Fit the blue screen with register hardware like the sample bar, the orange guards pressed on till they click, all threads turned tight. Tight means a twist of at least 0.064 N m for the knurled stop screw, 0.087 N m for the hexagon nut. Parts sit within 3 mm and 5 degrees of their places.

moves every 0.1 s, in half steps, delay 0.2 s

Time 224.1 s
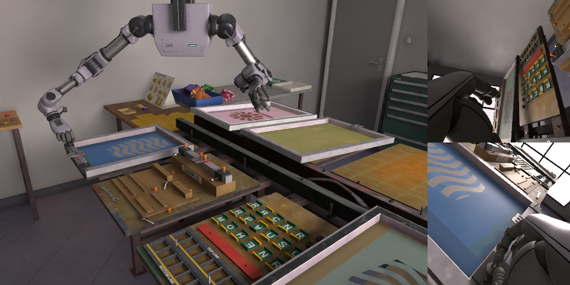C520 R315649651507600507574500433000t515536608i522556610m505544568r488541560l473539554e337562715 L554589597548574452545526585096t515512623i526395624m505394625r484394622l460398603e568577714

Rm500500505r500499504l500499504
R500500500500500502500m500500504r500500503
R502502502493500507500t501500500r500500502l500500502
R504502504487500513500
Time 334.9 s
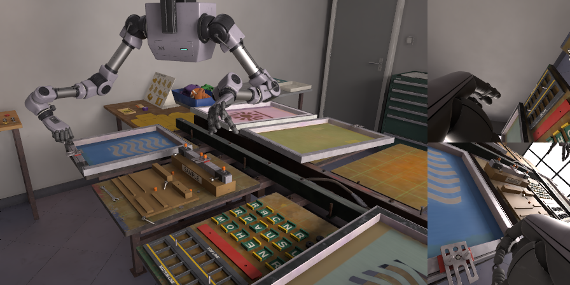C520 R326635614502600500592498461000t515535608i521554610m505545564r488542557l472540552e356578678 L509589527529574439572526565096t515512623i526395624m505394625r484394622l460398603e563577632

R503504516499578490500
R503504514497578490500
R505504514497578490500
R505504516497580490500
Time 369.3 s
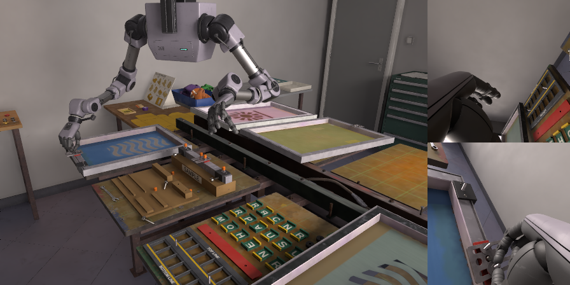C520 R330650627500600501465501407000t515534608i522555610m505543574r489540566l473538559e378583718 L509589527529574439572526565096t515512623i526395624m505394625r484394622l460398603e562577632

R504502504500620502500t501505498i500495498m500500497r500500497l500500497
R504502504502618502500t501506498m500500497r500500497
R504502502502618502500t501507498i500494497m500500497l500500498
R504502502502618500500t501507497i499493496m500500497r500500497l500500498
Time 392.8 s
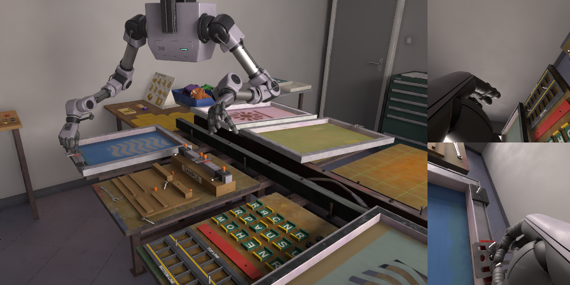C520 R330650627499600500489500401000t515536608i522555609m505543570r489540562l473538556e373581718 L509589527529574439572526565096t515512623i526395624m505394625r484394622l460398603e562577632

R500502500500534500500t501505498
R500502500500534500500t502506498i500495497
R500502500500534500500t502507497
R500502500500532500500i500494496
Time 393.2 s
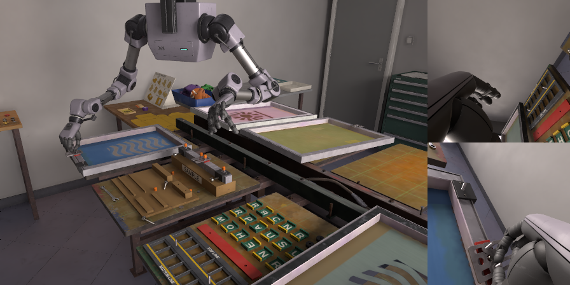C520 R330650628500600500466500406000t515536608i522555609m505543570r489540562l473539556e379583718 L509589527529574439572526565096t515512623i526395624m505394625r484394622l460398603e562577632

R500502500500532500500
R500502500500534500500t502509496i500492495m500500499r500501499l500500499
R500502498500526500500
hold
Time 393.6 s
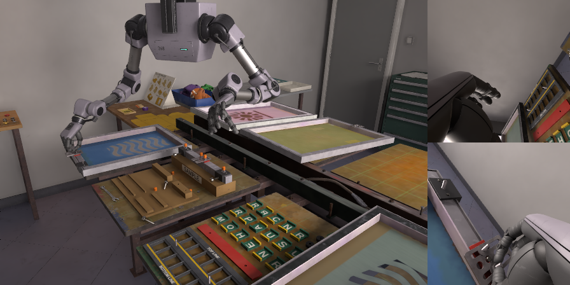C520 R330650628500600500446500416000t515536608i522555609m505543570r489540562l473539556e385586716 L509589527529574439572526565096t515512623i526395624m505394625r484394622l460398603e562577632

Rt502511495i499491494m500500499r500500499
hold
Rt502512494i499489493
R500502498502506500500
R500502500502518500500t503513494m500500499r500500499l500500499
R500502500500524500500t503514493i499488492
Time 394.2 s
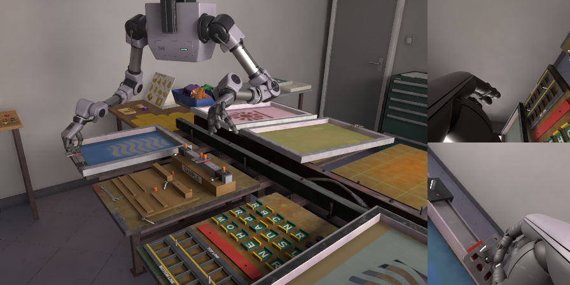C520 R330650628500600500439500421000t515536608i522555609m505543569r489541561l473539555e388588715 L509589527529574439572526565096t515512623i526395624m505394625r484394622l460398603e562577632

R500502500500526500500
R500502498500526500500t503515492i499487491m500501499
R500502498500528500500
R500502500500528500500t504516491i499486490r500501499l500501499
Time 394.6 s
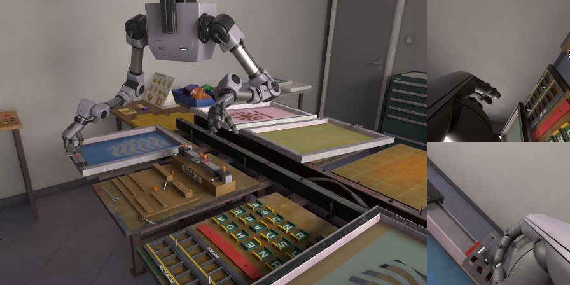C520 R330650628500600501428501431000t515536608i522555609m505543568r488541560l473539554e391589713 L509589527529574439572526565096t515512623i526395624m505394625r484394622l460398603e562577632

R500502500500526500500
R500502498500520500500t504517491i499484489m500500499
Rt504518490
hold
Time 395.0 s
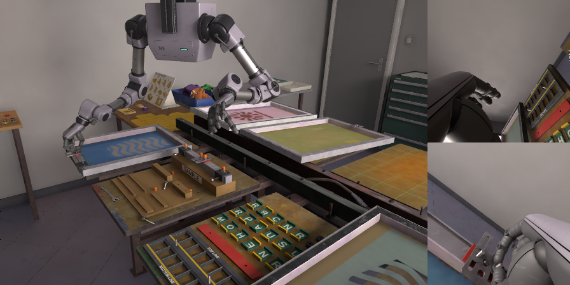C520 R331650628500600500416501446000t515536608i522555609m505544567r488542559l472539554e395591709 L509589527529574439572526565096t515512623i526395624m505394625r484394622l460398603e562577632

Rt504519489i499483487m500500499r500500499l500500499
hold
R500502498500506500500t504520488i498482486m500500499
R500502500500516500500
R500502500500524500500t505522487i499481485m500500499r500500499
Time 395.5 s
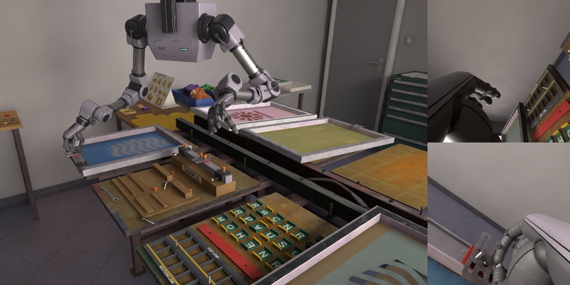C520 R331650628500600500413500450000t515536608i522555609m505544566r488542558l472539553e396592708 L509589527529574439572526565096t515512623i526395624m505394625r484394622l460398603e562577632

R500502500502526500500
R500502498502526500500i499480484l500500499
R500502498500528500500t505523486i498479484m500500499r500501499
R500502500500528500500
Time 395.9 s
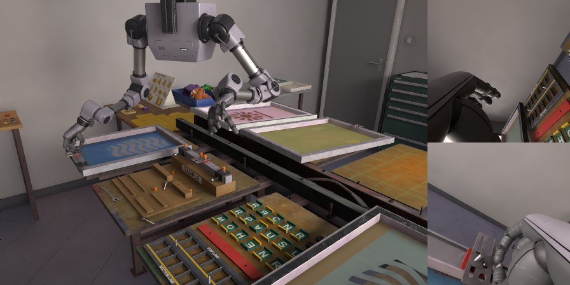C520 R331650628500600501406501465000t515536608i522555609m505544565r488542557l472539553e399593705 L509589527529574439572526565096t515512623i526395624m505394625r484394622l460398603e562577632

R500502500500528500500t505524485i498479483
R500502500500520500500t505525484i498478482
hold
hold
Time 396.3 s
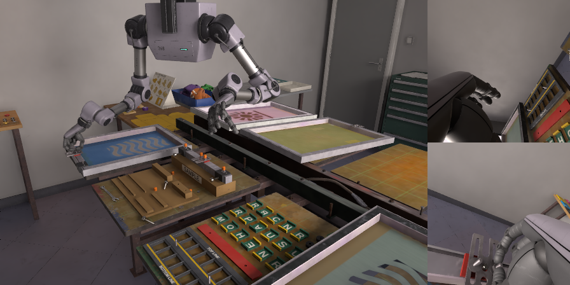C520 R331650628500600500401500484000t514536608i522555610m505544564r488543557l472539552e401594700 L509589527529574439572526565096t515512623i526395624m505394625r484394622l460398603e562577632

R498502498500502500500t506526483i498477481m500501499r500500499l500501499
R500502500500510500500
R500502500500520498500
R500502500500526498500
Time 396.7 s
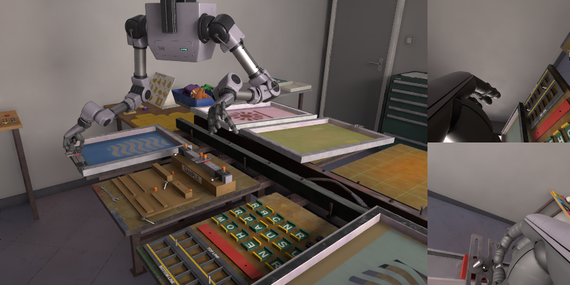C520 R331650628500600500401500487000t514536608i522555610m505545563r488543556l472540551e401594699 L509589527529574439572526565096t515512623i526395624m505394625r484394622l460398603e562577632

R500502500502526500500
R500502500502526500500
R500502500500526500500
R500502500500528500500
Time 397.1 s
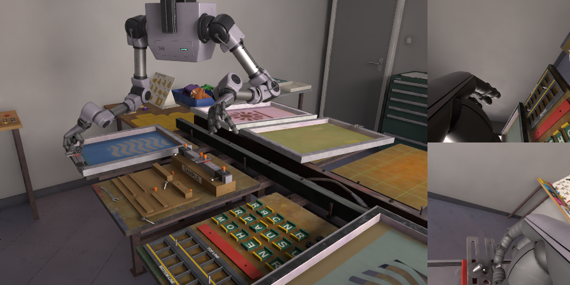C520 R331650628500600501400500505000t515536609i522555610m505545563r488543556l472540551e402595695 L509589527529574439572526565096t515512623i526395624m505394625r484394622l460398603e562577632

R500502500500526500500
R498502500500516500500
R498502500500506500500
hold
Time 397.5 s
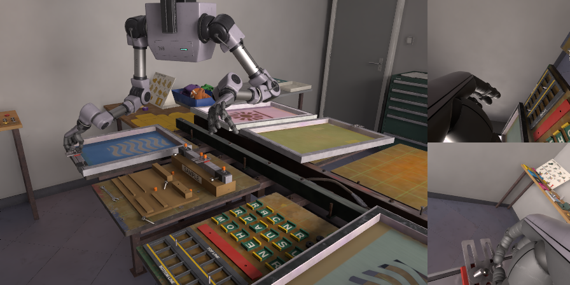C520 R331650628501600500403501523000t514536609i522555610m505545563r488543556l472540551e403596690 L509589527529574439572526565096t515512623i526395624m505394625r484394622l460398603e562577632

hold
R500502500500510500500
R500502500500520500500
R500502500500526500500
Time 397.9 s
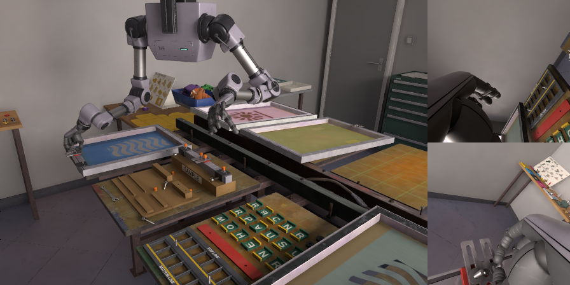C520 R331650628500600500403500525000t514536609i522555610m505545563r488543556l472540551e402596689 L509589527529574439572526565096t515512623i526395624m505394625r484394622l460398603e562577632

R500502500500528500500
R500502500500528498500
R500502500502526498500
R500502500502526500500
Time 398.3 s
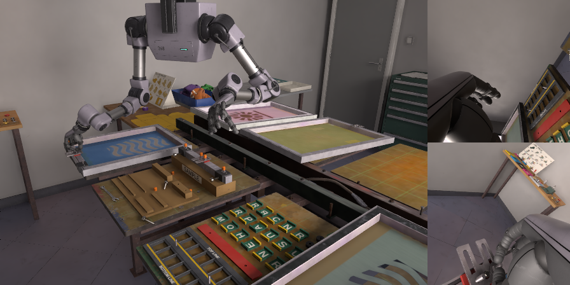C520 R331650628500600500409500542000t514536609i522555610m505545563r488543556l472540551e402596685 L509589527529574439572526565096t515512623i526395624m505394625r484394622l460398603e562577632

R500502500500526500500
R500502500500516500500
R498502500500506500500
hold
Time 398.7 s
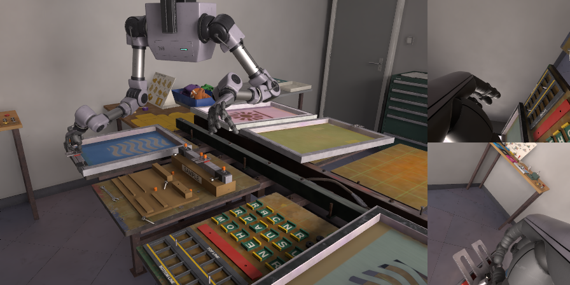C520 R331650628501600500419501558000t514536609i522555610m505545563r488543556l472540551e401596680 L509589527529574439572526565096t515512623i526395624m505394625r484394622l460398603e562577632

hold
R498502500500512500500
R500502500500522500500
R500502500500516500500
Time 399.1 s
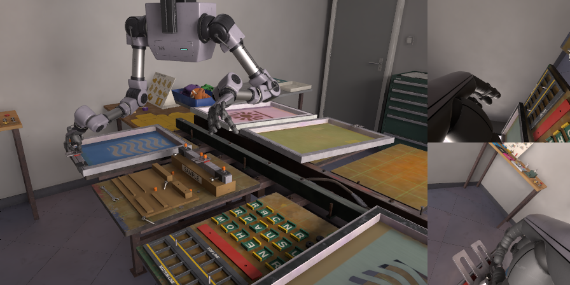C520 R331650628500600500420500560000t514536609i522555610m505545563r488543556l472540551e400596679 L509589527529574439572526565096t515512623i526395624m505394625r484394622l460398603e562577632

hold
hold
R498502502500496500500t505520488i499482486
R500502502500492500500t501507497i499493496
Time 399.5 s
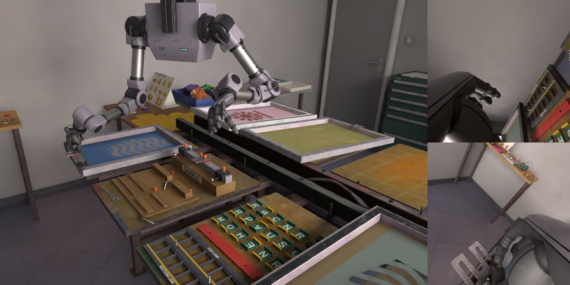C520 R331650628500600500426500567000t514536609i522555610m505545563r488543556l472540551e399595677 L509589527529574439572526565096t515512623i526395624m505394625r484394622l460398603e562577632

R500502502500486500500t500499500i500501500
R498502502500476498500
R498502502500440498500t500499500
R496502502500404500500t500498500i500502500
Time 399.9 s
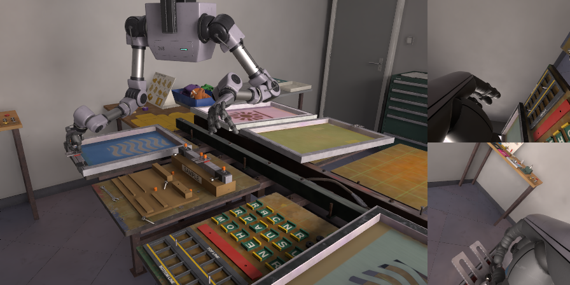C520 R331650628500600500421500562000t515536609i522555610m505545563r488543556l472540551e400596678 L509589527529574439572526565096t515512623i526395624m505394625r484394622l460398603e562577632

R498502502500384502500t500496500i500504500
R496500500500380502500
R496498498498380500500t500497500
R498498498498378500500t500499500m500500501r500500501
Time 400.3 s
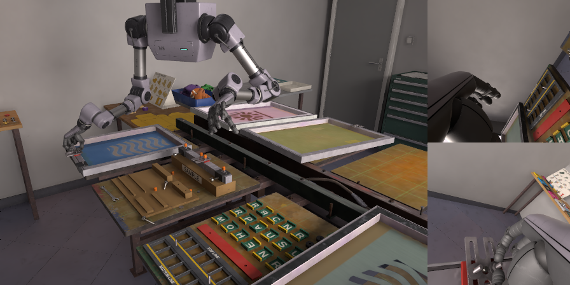C520 R331650629501600501400501500004t515533608i522558610m505545563r488543556l472540551e402595693 L509589527529574439572526565096t515512623i526395624m505394625r484394622l460398603e563577632

R498498498498378500500t500501500m500499505r500498504l500498503
R498498496498378500500t501502500m500500506r500497506l501497505
R499496494496382500500m500500506r500498507l501498506
R498496496496386498500m500500505r500499506l500499505
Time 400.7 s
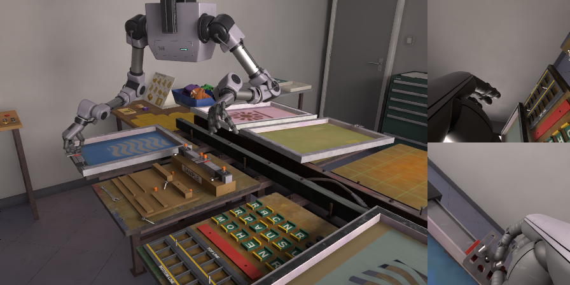C520 R330651628500600502434502425005t515532608i522560610m505545566r488542558l472539552e392590712 L509589527529574439572526565096t515512623i526395624m505394625r484394622l460398603e563577632

R500496496496426498500m500499505r500500504l500500504
R500496496498470498500
Rr500500501
R500500500500498500500r500500501
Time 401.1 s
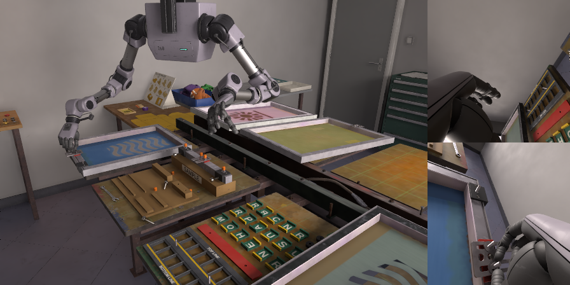C520 R330650627499600501492500400004t515533608i522560610m505544572r489540565l473537559e373581717 L509589527529574439572526565096t515512623i526395624m505394625r484394622l460398603e563577632

Rm500500501
hold
hold
hold
R500500500500496500500t500503500i500497500
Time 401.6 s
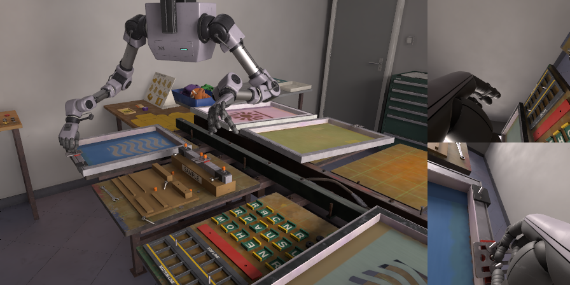C520 R330650627499600501493501400004t515533608i522560610m505544574r489540566l473538559e372581717 L509589527529574439572526565096t515512623i526395624m505394625r484394622l460398603e562577632

R500500500500492500500t500505500i499495500
R500500500500492500500
Rt500499500i499495500
R500500498t501503498i500496498
Ri500496497m500500498r500500499l500500499
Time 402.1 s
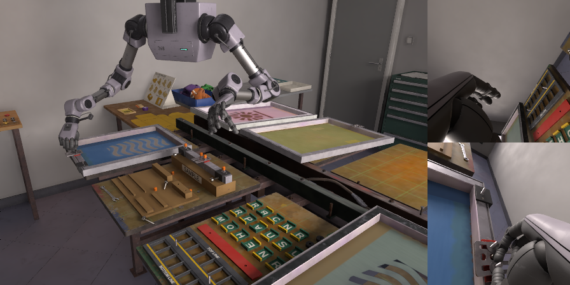C520 R330650628499600501497501400000t515536609i522556610m505544574r489540566l473538559e371580717 L509589527529574439572526565096t515512623i526395624m505394625r484394622l460398603e562577632

Rt501506497i500496497r500500498
Rm500500498l500500498
Rm500500498r500500498
R500500500500502500500t501506498
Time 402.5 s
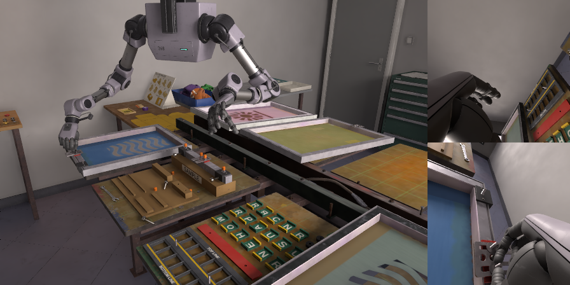C520 R330650627499600501498501400000t516535608i522555609m505544573r489540565l473538559e371580717 L509589527529574439572526565096t515512623i526395624m505394625r484394622l460398603e562577632

R500500500500514500500
R500500500500526500500t501507497i500494497m500500499r500501499l500501499
R500502500500532500500
R500502500500532500500t502509496i500493496m500500499r500501499
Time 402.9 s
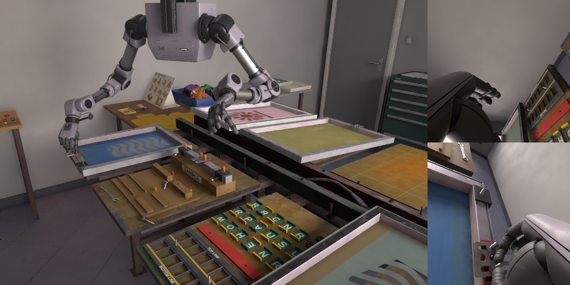C520 R330650627499600501494501400000t515536608i522555609m505544571r489540563l473538557e372580717 L509589527529574439572526565096t515512623i526395624m505394625r484394622l460398603e562577632

R500500500500522500500
Rt502510496i499491495m500500499r500500499l500500499
hold
Rt502511495i499490494m500500499r500500499
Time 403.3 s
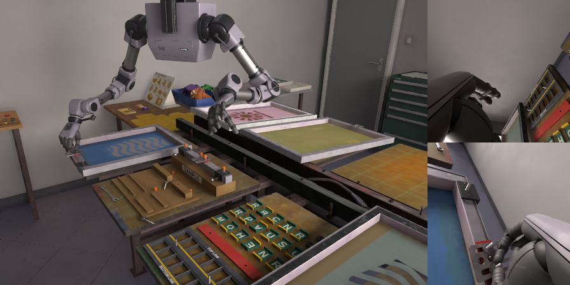C520 R330650627500600501474501404000t515536608i522555610m505544570r489541562l473538556e377583718 L509589527529574439572526565096t515512623i526395624m505394625r484394622l460398603e562577632

R500502500500502500500t502512494m500500499r500500499
R500502500500510500500i499489493l500500499
R500502500500520500500t503513493m500500499r500500499
R500502500500526500500t503514493i499488492m500500499
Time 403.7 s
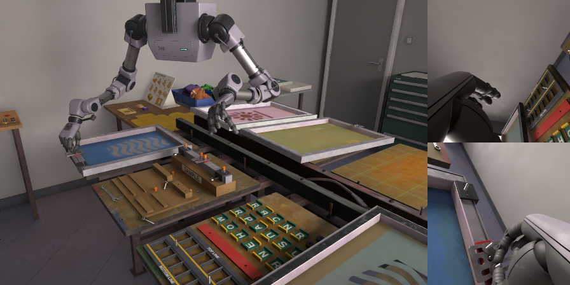C520 R330650627500600501472501404000t515536608i522555610m505544569r488541561l473538555e378583718 L509589527529574439572526565096t515512623i526395624m505394625r484394622l460398603e562577632

R500502500500528500500
R500502500500528500500t503515492i499487491m500500499r500500499
R500502500500526500500
R500502500500528500500t503516491i499486490m500500499l500501499
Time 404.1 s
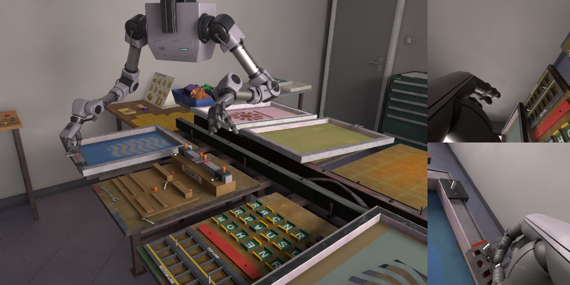C520 R330650628500600501456501410000t515536608i522555610m505544568r488541560l473538555e382585717 L509589527529574439572526565096t515512623i526395624m505394625r484394622l460398603e562577632

R500502500500526500500
R500502500500516500500t504518490i499485489m500500499
hold
Rt504519489i499484488m500500499r500501499
